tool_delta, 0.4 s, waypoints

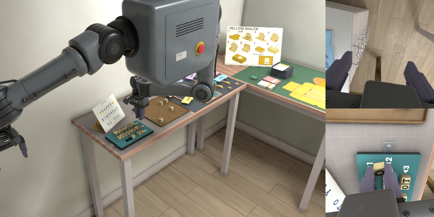R -123 906 1376, 0 100 0, 83 0 -56, 18. L -586 792 895, 0 100 0, 71 0 71, 94. Base. Camera 977, 0 53 85, 100 0 0

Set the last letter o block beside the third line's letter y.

R397526501500500517482 L500500500 B500500500
